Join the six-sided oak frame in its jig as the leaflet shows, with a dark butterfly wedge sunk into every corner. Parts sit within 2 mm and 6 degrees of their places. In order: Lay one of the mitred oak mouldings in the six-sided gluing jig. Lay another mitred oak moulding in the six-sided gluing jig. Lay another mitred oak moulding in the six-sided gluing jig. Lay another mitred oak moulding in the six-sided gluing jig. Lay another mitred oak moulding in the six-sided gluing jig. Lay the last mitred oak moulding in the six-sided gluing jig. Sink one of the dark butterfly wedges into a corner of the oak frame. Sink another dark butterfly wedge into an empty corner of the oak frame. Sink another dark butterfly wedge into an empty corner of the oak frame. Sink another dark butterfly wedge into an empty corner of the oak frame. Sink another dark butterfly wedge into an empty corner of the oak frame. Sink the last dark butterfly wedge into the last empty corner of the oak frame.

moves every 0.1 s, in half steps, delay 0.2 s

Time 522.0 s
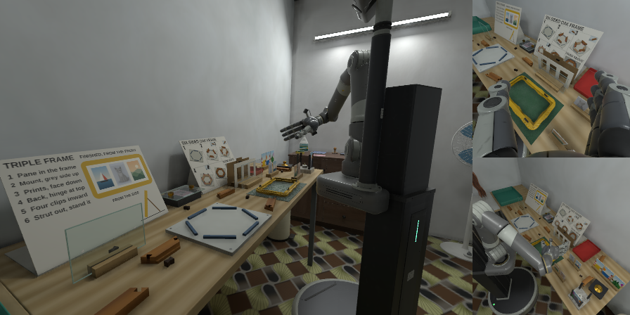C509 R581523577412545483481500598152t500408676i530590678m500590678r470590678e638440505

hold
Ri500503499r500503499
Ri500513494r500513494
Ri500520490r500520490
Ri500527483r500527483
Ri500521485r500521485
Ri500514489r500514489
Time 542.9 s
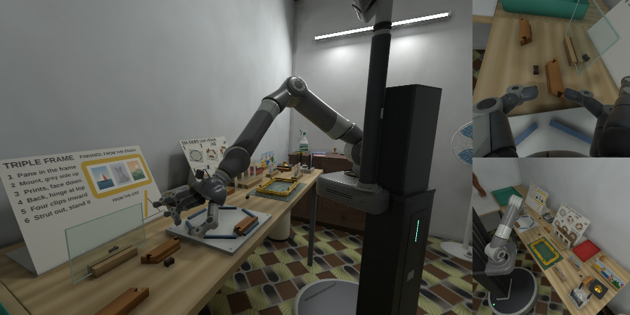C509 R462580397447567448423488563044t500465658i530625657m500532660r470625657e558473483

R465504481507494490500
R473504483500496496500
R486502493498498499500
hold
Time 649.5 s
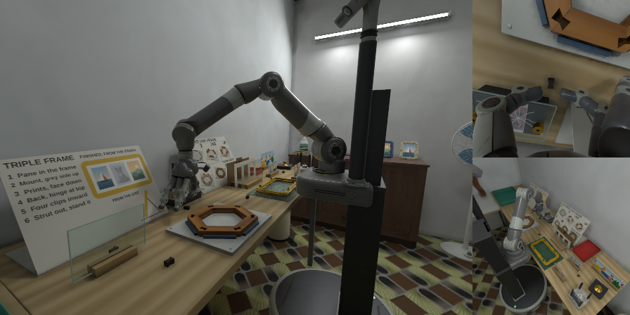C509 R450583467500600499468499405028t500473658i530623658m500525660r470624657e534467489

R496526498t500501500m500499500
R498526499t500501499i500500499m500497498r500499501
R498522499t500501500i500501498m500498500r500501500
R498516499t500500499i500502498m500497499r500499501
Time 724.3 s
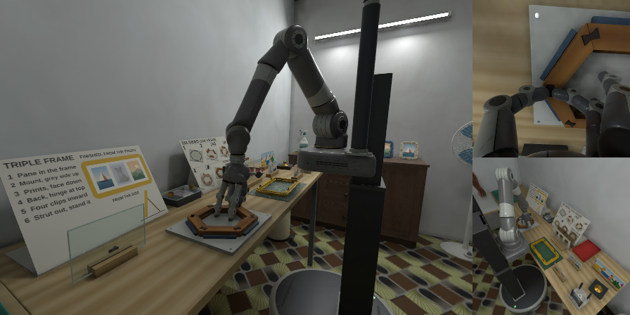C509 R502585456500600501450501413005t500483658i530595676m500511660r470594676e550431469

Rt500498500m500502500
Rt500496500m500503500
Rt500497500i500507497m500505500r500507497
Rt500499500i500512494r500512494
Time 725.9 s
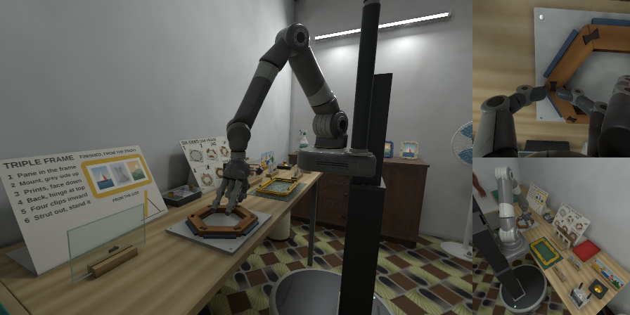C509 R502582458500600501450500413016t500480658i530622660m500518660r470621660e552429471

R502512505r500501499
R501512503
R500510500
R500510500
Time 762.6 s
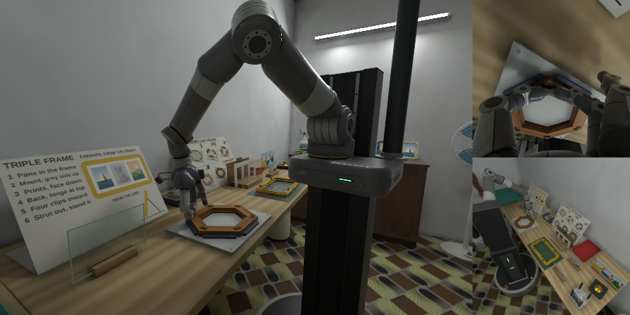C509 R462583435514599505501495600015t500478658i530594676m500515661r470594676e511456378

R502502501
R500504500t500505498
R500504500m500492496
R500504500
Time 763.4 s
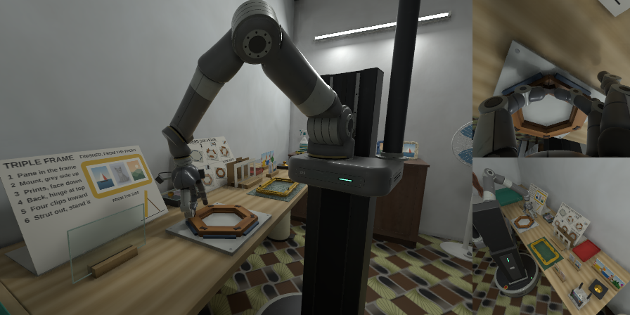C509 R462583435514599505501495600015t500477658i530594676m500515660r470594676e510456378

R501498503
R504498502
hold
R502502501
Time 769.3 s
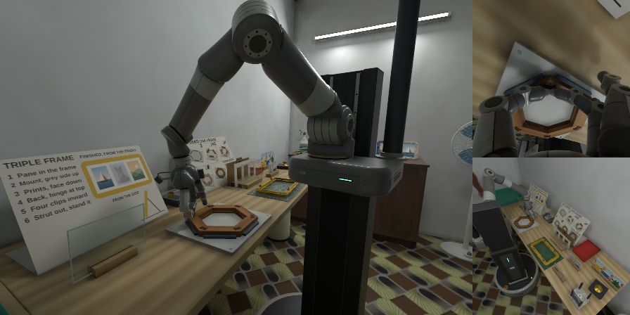C509 R461583434514599504501495600015t500478658i530594676m500515661r470594676e511456378

R502500505
R503496504
R500496500
R498500499
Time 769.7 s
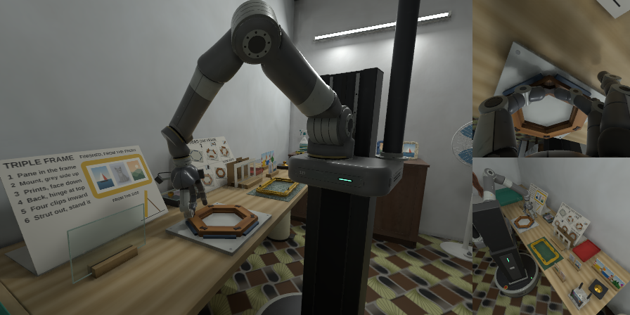C509 R462583435514599504501495600014t500477658i530594676m500515661r470594676e510456379

R498504499
R500504500t500504498m500492496
R502504501
R500504500
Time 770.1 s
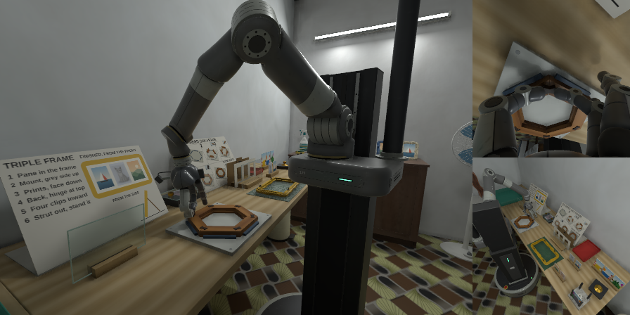C509 R461583435514599505501495600014t500477658i530594676m500515661r470594676e510456379

R500504500
hold
R500504500
hold
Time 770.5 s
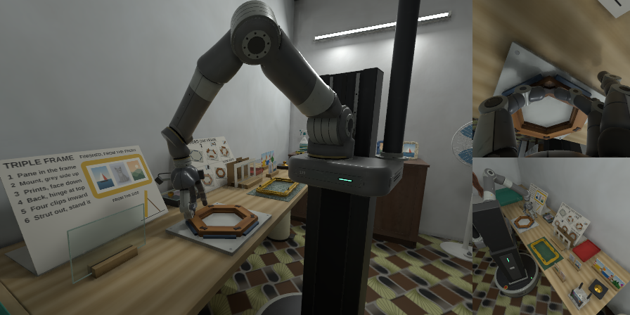C509 R462584435514599505501495600014t500477658i530594676m500515661r470594676e510456379

R500504500
Rt500505498
Rm500492496
Rm500491496
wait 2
R500502500
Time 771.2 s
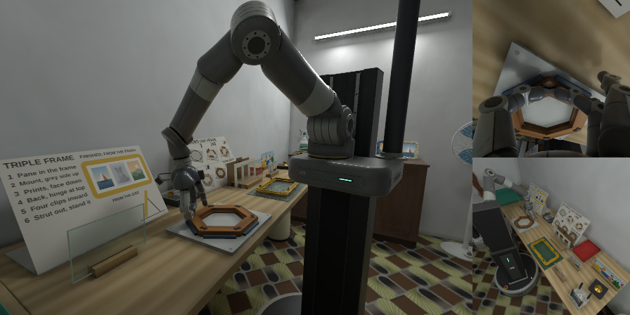C509 R462584435514599505501495600015t500477658i530594676m500515660r470594676e510456379

R502500501
hold
R501498498
R499498497
hold
R500502500m500493496
hold
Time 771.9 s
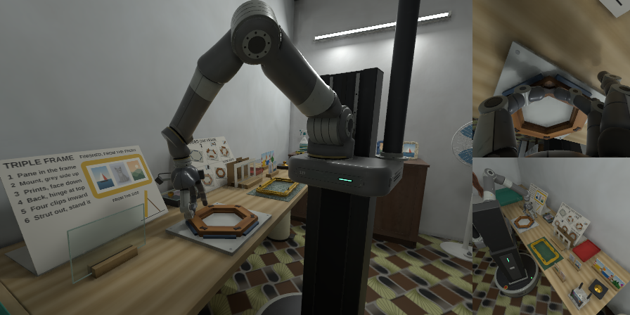C509 R462584435514599505501495600014t500477658i530594676m500514661r470594676e510456379

R500500500t500504498m500494497
hold
Ri500501500r500501500
Rt500502499m500497499
Rt500501500i500499500m500499500r500499500
Rt500499500i500499500m500501500r500499500
Rt500497500m500503500
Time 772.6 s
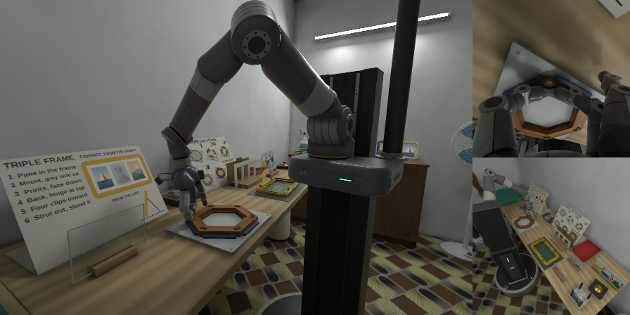C509 R462584435514599505501495600015t500477658i530595676m500515661r470595676e510456379

Rt500495500m500505500
Rt500495500i500507497m500508500r500507497
Rt500499500i500518490r500515492
Rt500501499i500520489r500517491
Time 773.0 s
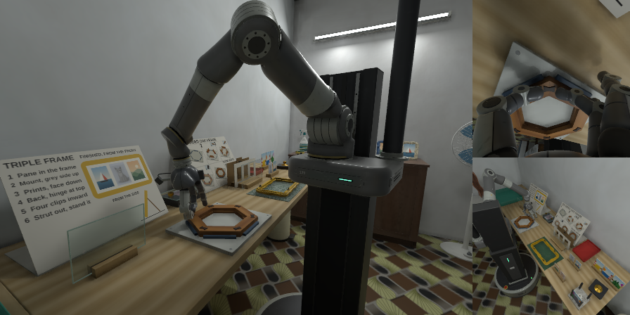C509 R462584435514599505501495600021t500474658i530594676m500518661r470594676e510456379

Ri500519487r500516490
Rt500502500i500513490r500514491
Rt500499500i500509493m500502499r500512491
R500498500
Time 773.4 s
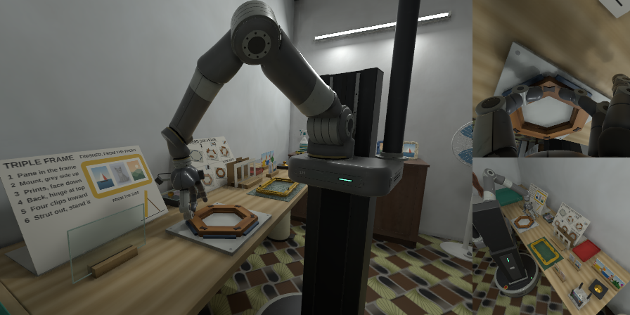C509 R462584435514599505501495600026t500474657i530617663m500523661r470614665e510456379

R500496500i500502498r500504497
R500492500
R501492498i500501499
R502496492i500503497r500502498
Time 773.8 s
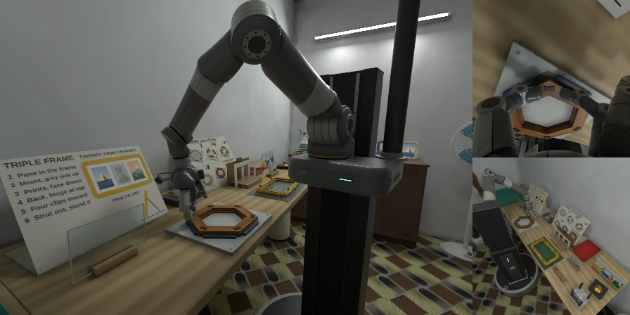C509 R461583435514599505501495600029t500473658i530621660m500525660r470623658e511456379

R503500484i500503497
R505500476i500505496
R507502477
R506506483i500505496
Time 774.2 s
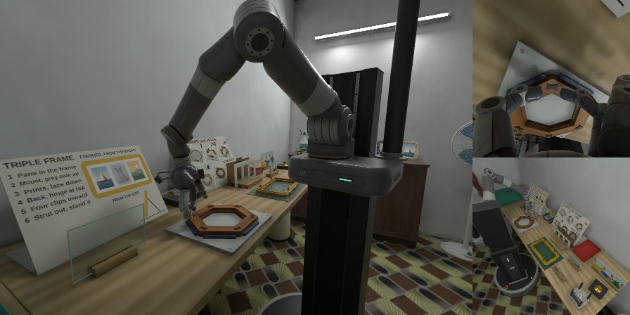C509 R462583432514599505501495600029t500473657i530620661m500525660r470623659e512455378

R502510490
R500512496i500501499
R500510500
R500510500
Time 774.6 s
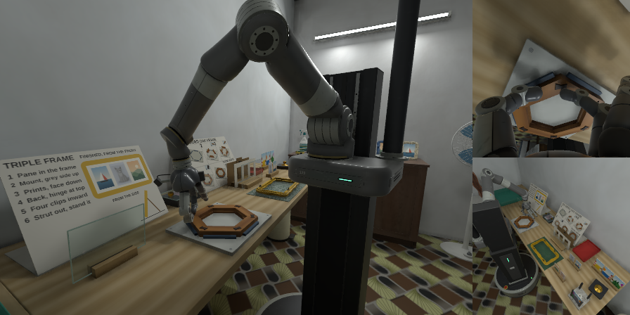C509 R463584429514599505501495600029t500473657i530625657m500525660r470623659e513456375

R500510500
Rm500501502
Rt500500501
Rm500501503
hold
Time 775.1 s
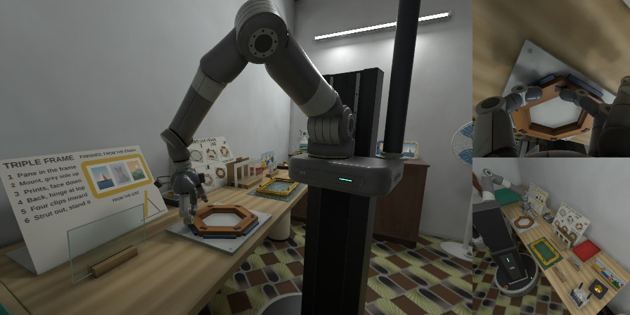C509 R463585429514599505501495600028t500473657i530625657m500524658r470623659e513457375

R500498500499502502500m500502504
R502480501
R503460504497504507500
R504450506492508518500m500500499
R507446508485510528500
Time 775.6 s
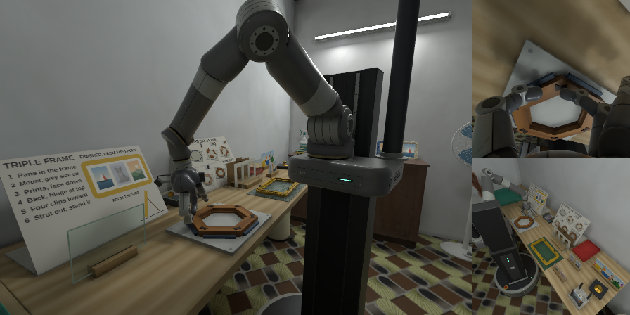C509 R463584429513599505502495600030t500473658i530625657m500526661r470623659e514455376

R507444510475508535500m500499498
R508440511467506538500t500493500m500506499e544410585
R507430512462504539500t500488504m500515508e543420591
R507418510460502539500t500484514m500517516e550424605
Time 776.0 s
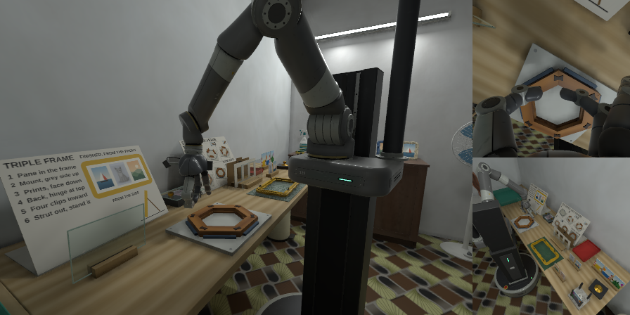C509 R463572430494599492507508599030t500473658i530625657m500525660r470623659e523438385

R507402512461500532500t500481517m500514514e559430609
R507402512469504523500m500512509
R507422510488508507500
R506440505499512497500
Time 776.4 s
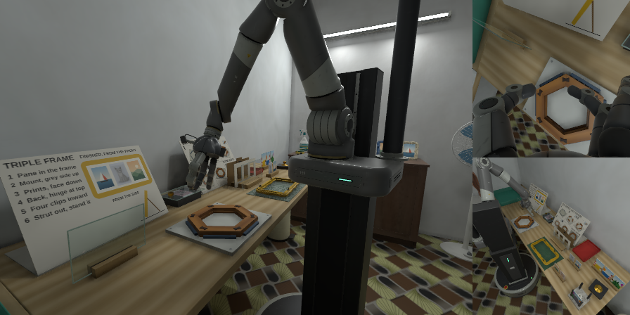C509 R464554432466588465503538593064t500456670i530625657m500544674r470623659e535421407

R504444506503514495500
R503456508505514494500
R502478505510514493500t500500499
R502494501511512494500
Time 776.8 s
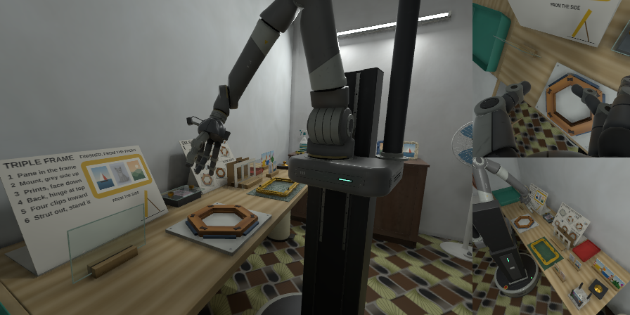C509 R466538434461585465510542590080t500448677i530625657m500551678r470623659e552413417

R502496501513512495500t500499500
R502496505513512495500
R501496503512512497500
R501496503514512498500
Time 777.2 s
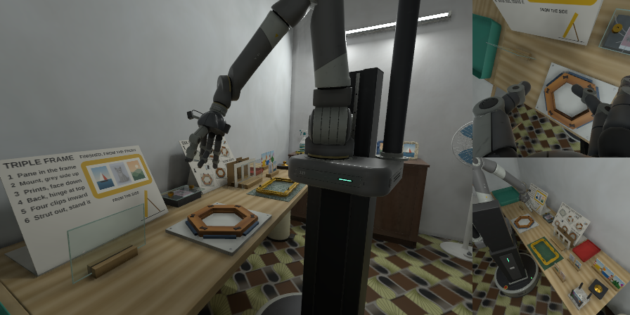C509 R466535435461589475520534592080t500448676i530625657m500551678r470623659e561411418

R503500504523520498500e512522408
R504506506535530496500e519534383
R505506504538534500500e522548373
R504502506534532503500e520558377
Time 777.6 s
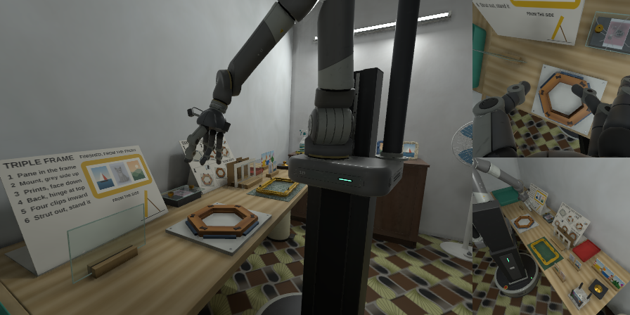C509 R467535437462592491532522592080t500447676i530625657m500551678r470623659e563414402

R505492509527528504500e517562389
R503480508522526506500e518564400
R504474506515520505500e516556424
R505474504509514504500
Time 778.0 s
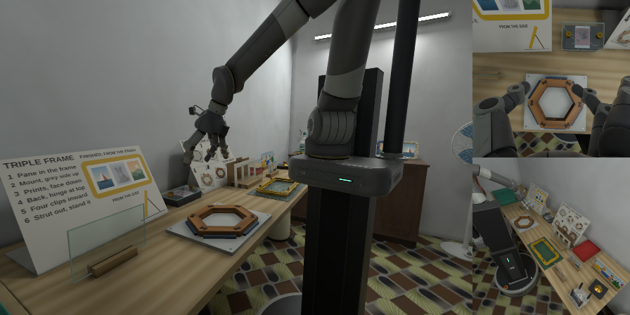C509 R468534439462590523554501584080t500447676i530625657m500551678r470623659e567426376

R502482505504508502500
hold
hold
hold
